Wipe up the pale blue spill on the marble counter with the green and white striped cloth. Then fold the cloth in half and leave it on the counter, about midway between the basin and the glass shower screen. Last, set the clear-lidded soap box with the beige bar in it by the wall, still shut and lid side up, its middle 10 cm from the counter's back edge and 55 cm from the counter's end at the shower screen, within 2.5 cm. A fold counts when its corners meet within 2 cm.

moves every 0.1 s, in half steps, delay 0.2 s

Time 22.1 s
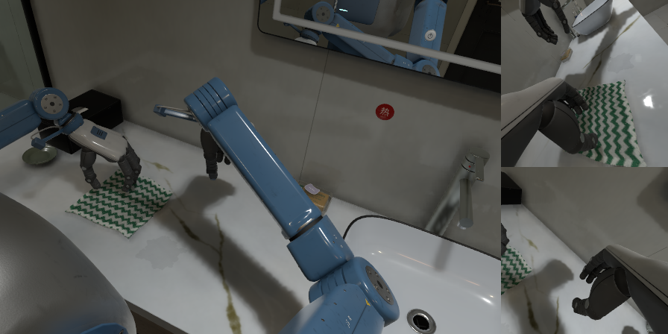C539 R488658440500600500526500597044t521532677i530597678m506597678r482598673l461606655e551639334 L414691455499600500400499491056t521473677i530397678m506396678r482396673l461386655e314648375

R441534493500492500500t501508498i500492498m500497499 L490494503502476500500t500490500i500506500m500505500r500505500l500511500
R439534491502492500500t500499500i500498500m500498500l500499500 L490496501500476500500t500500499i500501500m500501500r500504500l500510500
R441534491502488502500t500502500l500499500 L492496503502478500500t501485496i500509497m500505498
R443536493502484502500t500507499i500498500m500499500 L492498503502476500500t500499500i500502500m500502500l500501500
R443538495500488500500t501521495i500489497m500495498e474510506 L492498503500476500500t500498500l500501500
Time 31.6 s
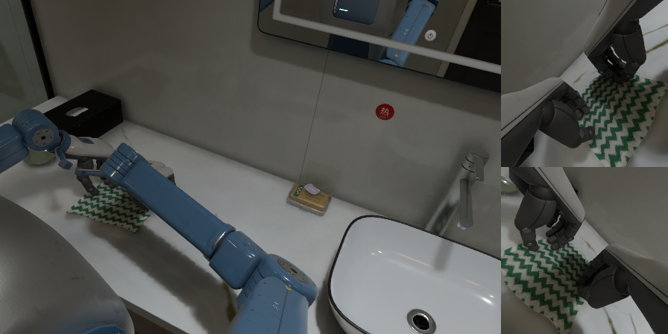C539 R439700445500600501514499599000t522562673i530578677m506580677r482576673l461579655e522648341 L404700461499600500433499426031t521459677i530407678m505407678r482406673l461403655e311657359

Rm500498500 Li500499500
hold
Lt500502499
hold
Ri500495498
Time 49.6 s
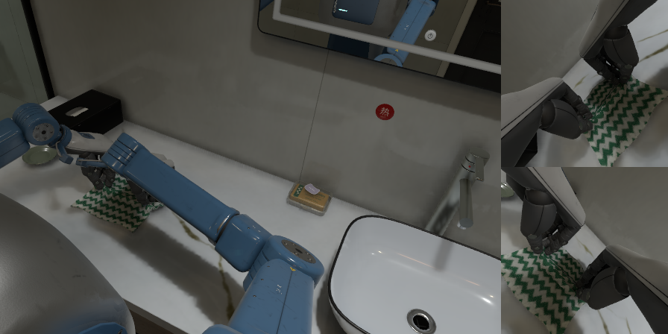C539 R440694448500600501514499599000t520554676i530572678m506570677r483570673l460573655e525641346 L406694461499600500433499426000t521445678i531423679m505426679r482430673l461427655e311656362

hold
hold
hold
R500498496 L500500496
R500500496t502508497i499496498m500503499r499506501l500505500 L500506498
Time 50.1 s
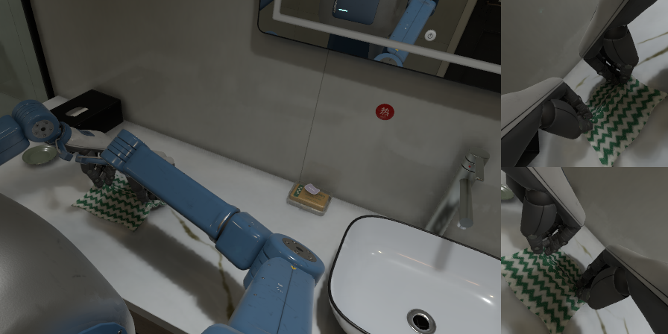C539 R440694448500600500514500599000t520554676i530572678m506570677r483570673l460573655e524641347 L406694461499600500433499426000t521445678i531423679m506426679r482430673l461427655e311656362

R500504494t501497500i500509501m500513501r500510500l499510500 L500512498
R500506494t501489501i499510499m500514500r500516500l500519500 L500514498
R500506494t501486502i500518500m500516501l500515500 L502514496
R500504496t500490501i500514499m500511500r500511500l501509500 L502512496
R500502496i500508500r500507500l501505500 L502510498
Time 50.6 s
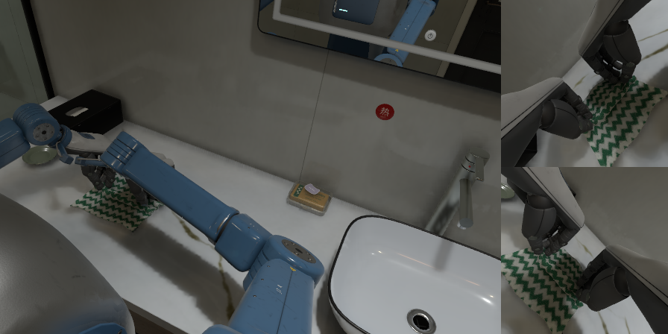C539 R439695447500600500514500599016t521546677i529582678m506584677r482584673l460590655e524642346 L406697461499600500433499426000t521445678i531423679m506426679r482430673l461427655e311656361

R500500496 L500506498
hold
hold
hold
R500498494t500499500i500501500m500501500r500502500l500501500
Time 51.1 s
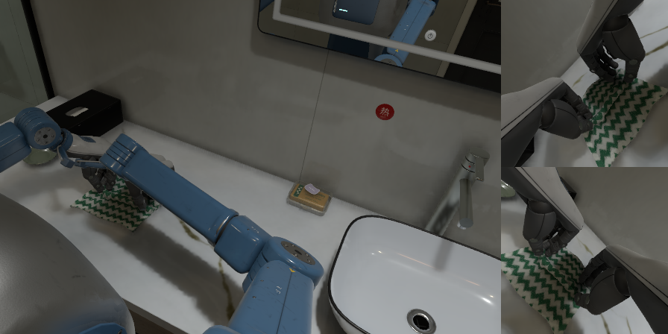C539 R439696447500600500514500599028t521542677i530591678m506591678r482591673l461595655e524642346 L406699461499600500433499426000t521445678i531423679m506426679r482430673l461427655e311657361

R497502492
R497506492r500501500
R500508494i500501500
R502510496
R502512498
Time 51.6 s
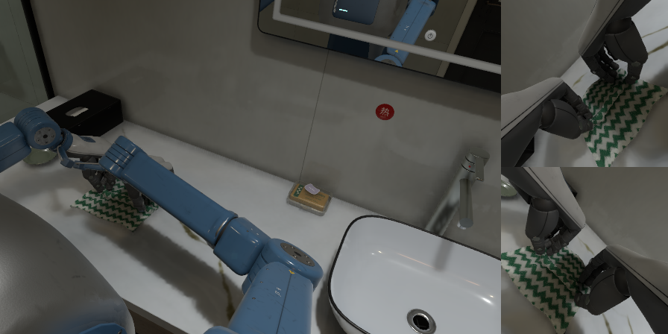C539 R438697446500600500514500599029t521541677i530592678m506592678r482593673l461595655e524643345 L406699461499600500433499426000t521445678i531423679m506426679r482430673l461427655e311657361

R500508498e496498502
R500504496e496496504
hold
hold
hold
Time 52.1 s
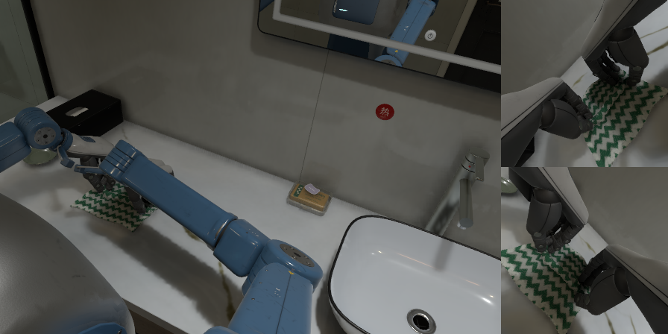C539 R439699446500600500514500599030t521541677i530592678m506592678r482593673l461595655e524643345 L406699461499600500433499426000t521445678i531423679m506426679r482430673l461427655e311657361

R502500498
R502502498
R500504498
R500504498
hold
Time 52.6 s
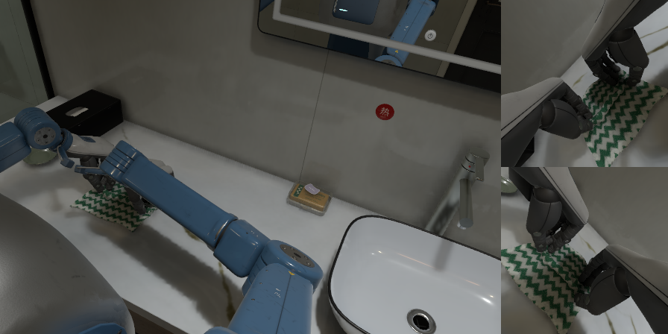C539 R439700446500600500514500599030t521541677i530592678m506592678r482593673l461595655e524643345 L406699461499600500433499426000t521445678i531423679m506426679r482430673l461427655e311657361

hold
R502504498t500504500i500497500m500497500r500497500l500496500
Rt500506500i500496500m500496500r500495500l500494500
Ri500496500r500495500
Rt500506499i500495500m500496500r500495500l500494500
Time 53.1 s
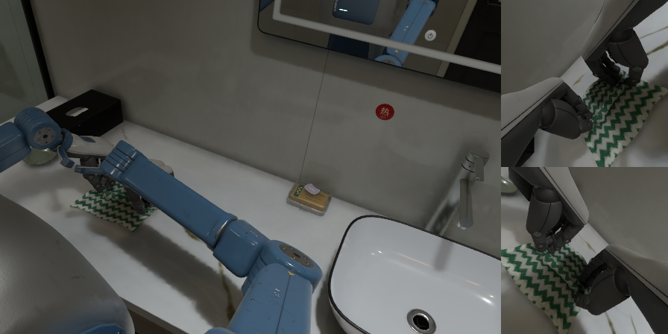C539 R438700446500600500514500599026t521542677i529590678m506590678r482590673l461592655e524643345 L406699461499600500433499426000t521445678i531423679m506426679r482430673l461427655e311657361

Rt501506499i500495500m500496500r500495500l500494500
Ri500495500m500496501r500495500l500494500
R502504496i500495500m500496500r500495500l500494500
Rt500504500i500495500m500495500r500495500l500494500
Ri500494500m500495500r500495500l500494500
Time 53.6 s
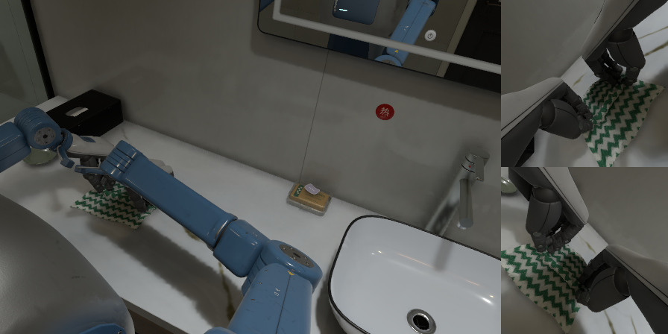C539 R439700446500600501514499599014t521548676i529583678m506583678r482582673l461582656e524643345 L406699461499600500433499426000t521445678i531423679m506426679r482430673l461427655e311657361

R500506496t500504500i500494499m500495500r500495500l500494499
Rt500505500i500493500m500495500r500495500l500494499
Rt500502500i500493500m500494500r500495500
R502506496i500495499m500494499r500495500
R501506494i500499498m500493499r500495500
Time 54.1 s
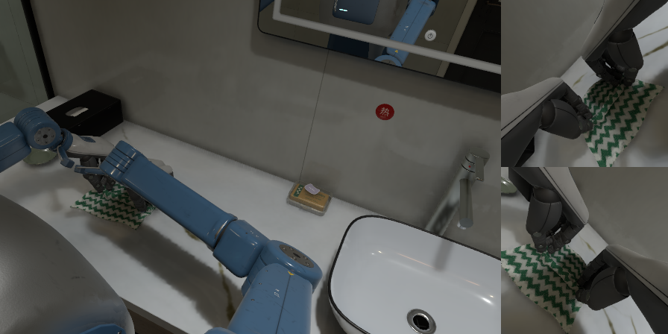C539 R438700447500600501514499599008t521549678i530578679m506578679r482575673l460574655e524643345 L406699461499600500433499426000t521445678i531423679m506426679r482430673l461427655e311657361

R501504494t500505499i500495499m500498499
Rt501511497i500492498m500497498
Rt502516495i499488497m500496497
R502506496t502520494i499488496m500494497
hold
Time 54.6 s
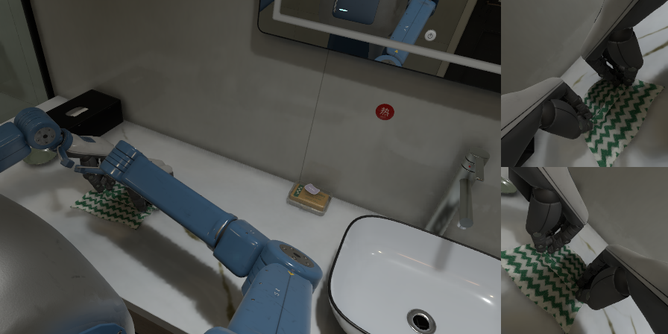C539 R439700446500600501514499599005t521550677i530575679m506576678r482570673l461573655e524643345 L406699461499600500433499426000t521445678i531423679m506426679r482430673l461427655e311657361

hold
hold
R502496498502500498500 L502488500502500500500
R504484500504500498500 L504478504506500498500
R506466503508502497500 L507462507510502495500
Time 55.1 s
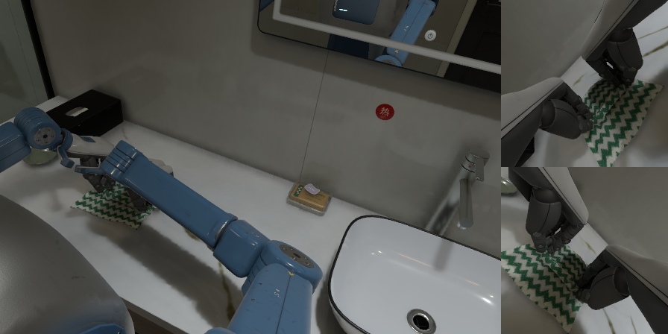C539 R439699447501600501514499599003t521550677i530574679m505576678r482570673l461573655e524643345 L406698461499600500433500426000t521445678i531423679m506426679r482430673l461427655e311657361

R509448507512502495500t502519494 L509452509512502495500
R509430509515502493500e505474516 L509434513515504493500
R511422513519504490500e506470520 L511426517517504493500
R516424523523504488500e506470520 L516424525523504490500
R521434532525502486500e503474518 L523432534527502488500
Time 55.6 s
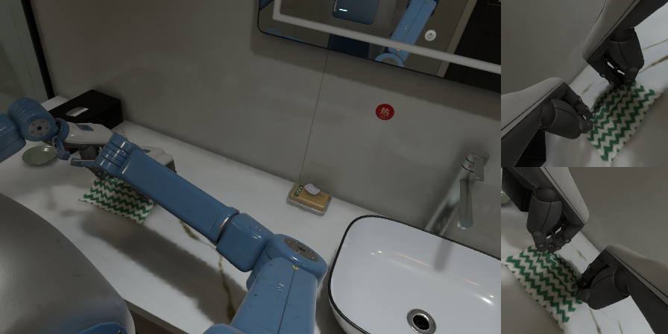C539 R441686450506599513516486598003t521551677i530575679m505576678r482570673l461573655e526639347 L408685466504599512432512428000t521445678i531423679m506426679r482430673l461427655e310655361

R525448540529502486500e505478512 L528450542529502486500
R528466544531500485500e507484507 L530468546531500483500
R527488538531500485500 L525486540531500483500
R520504526529500486500 L518502525531500485500
R502532496519500490500 L503532494521500490500i498513495
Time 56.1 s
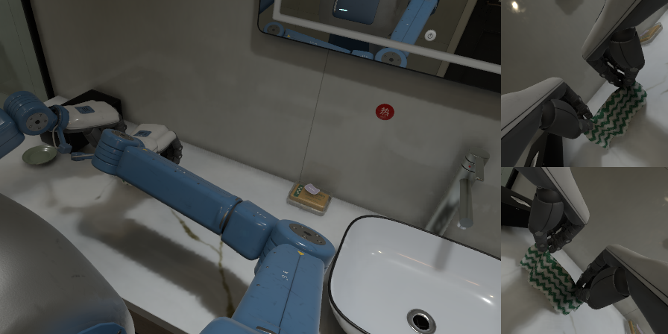C539 R449674463520590539513458590002t521552677i530575679m505576678r482570673l461573655e529634350 L416673479518591538434540436000t521444677i531423680m506425679r482430673l461427655e314660359

R485558465510500495500e490534481 L487558467511500493500
R475572444504500500500e488542475 L476572448
R471568438e486542473 L471572438
R471562438e484540475 L475564438t502482494
R475552442e484534479 L475552442
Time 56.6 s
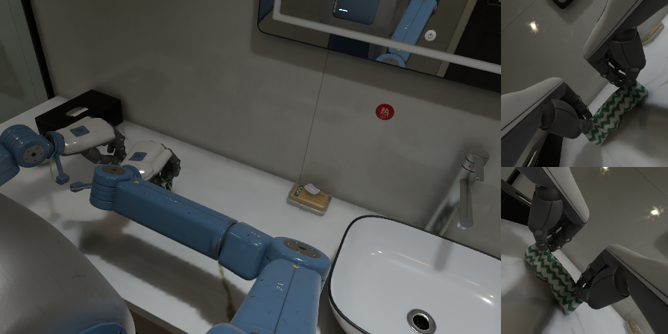C539 R445688455522586545512451587002t521552677i530576680m505576678r482570673l461573655e527643344 L412687471521587545436547440000t521444677i530422680m506425680r482430673l461427655e311665342

R478538450e487528483 L478538450
R480526454e487522485 L480528454
R483514463e489514491 L485516463
R488508473 L490506473
R495502486 L495500486
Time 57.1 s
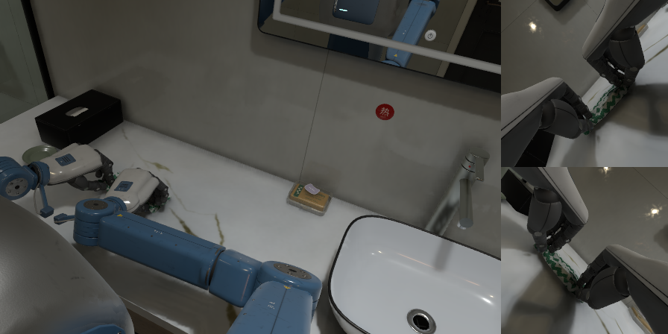C539 R439697442522586545512451587002t521552677i530576680m505576678r482570673l461573655e525650339 L406696458521586546436548440000t521444677i530422680m506425680r482430673l461427655e306665327

R500500494
hold
L502498498
hold
Rt501511497i499493497m501499499r500504500l500504501 Lt501489496i499508497m500503497r500496500l499496500
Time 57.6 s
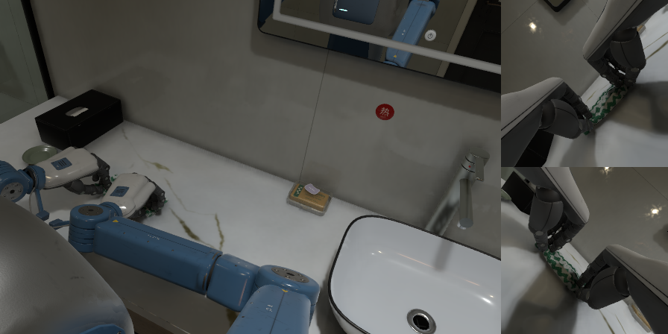C539 R438698441523586545512452587002t521552677i530576680m505576678r482570673l461573655e524651339 L405697457521587545436547439000t521444677i530422680m506425680r482430673l461427655e305664326

Rt501501499i500503499m500506500r500510500l500509501 Lt501501498i500497498m500494498r500490500l498489500
Rt500494500i500509499m500511500r500518501l500513500 Lt500510499i500491499m500488499r500488499l499487500
Rt500492500i500514500m500510500r500514500l500509499 Lt500511500i500491499m500488499r500490499
Rt500492500i500510498m500507499l500509500 Lt500511500i500492499r500491500l501491500
Ri500504499m500502500l500506500 Lt500504501i500498500m500498500
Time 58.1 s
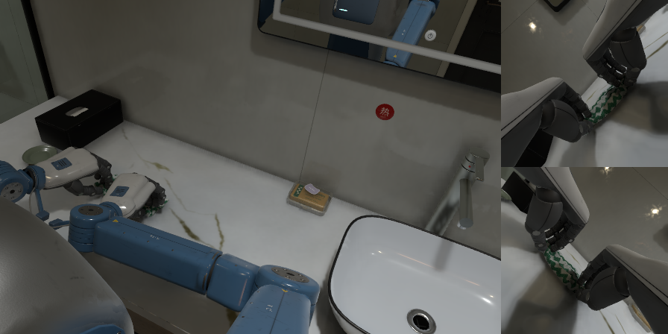C539 R438698441523586545512452587015t521549676i530584679m505585678r482586673l461585655e524650339 L405697457521587545436547439015t521451676i530415678m506415678r482418672l460415655e305664326

Ri500499499 Lt500501500
R500496496 L500496496t500499500
R500484496i500499500 L500484494
R498468494t500498501 L497470492t500501500i500499500m500499500r500498500l500498500
R498448496500498500500t500500501e507482513 L500452494498498502500t500505500i500495500m500495500r500495500l500495500
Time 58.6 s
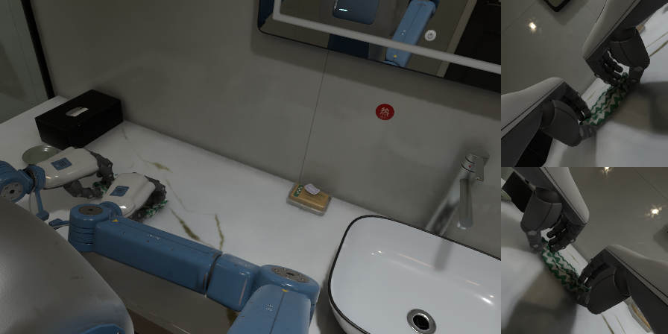C539 R438696440522586545512452587022t521544676i530588678m505587678r482588673l461591655e525650339 L405695456521587545436547439021t521454676i530413678m506413678r482412673l461409655e305664326

R500438500496498502500t500502500e510474519 L502440498496498502500t500508500i500492500m500492500r500492500l500492500
R507440507487500507500 L506442505489498507500t500510500i500490500m500489500r500490500l500490500
R509450513479500510500 L507452511479500512500e502482578
R509448517475500512500 L510450519473500512500e503474602
R510444519475500512500 L512448519473500512500m500499500
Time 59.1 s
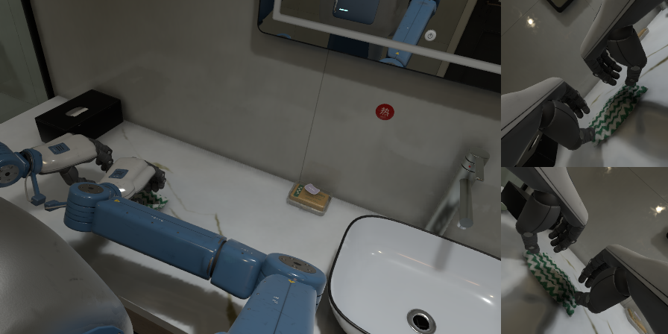C539 R438684441518591538513460591021t521545677i530588678m505587678r482588673l461591655e527645342 L406684457517591538435539435041t521464676i530402678m506402678r482402673l461399655e304662334

R509452517479500510500 L509454515479500512500
R509464511485500507500 L507464509487500507500
R504480502 L504480502494500502500
L502490498
hold
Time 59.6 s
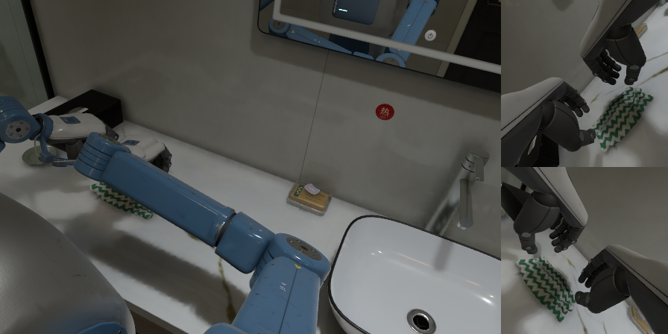C539 R440675445511597522515477596021t521546677i530588678m505587678r482588673l461591655e527640347 L407675460509597522432522430044t521466676i530401678m506401678r482400673l461397655e305655353

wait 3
L502498498
L502498498
hold
hold
R510500499502494502500
